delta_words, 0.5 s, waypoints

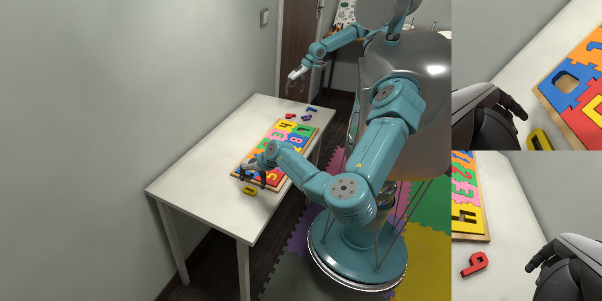R 313 659 1334, 0 100 0, -99 0 -17, 42, tips 15 8 124, 15 86 125, 6 44 74. L 48 720 743, -2 100 1, 83 2 -55, 47, tips 15 -4 124, 15 -89 126, 6 -44 74. Base. Camera 766, -4 61 79, 100 7 0

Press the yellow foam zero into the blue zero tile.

R right 0 open 1t500501500i500500500m500500500 L left 8 down 7 near 5 tipaway 0 open 1t500501500i500500500m500500500 B500500500
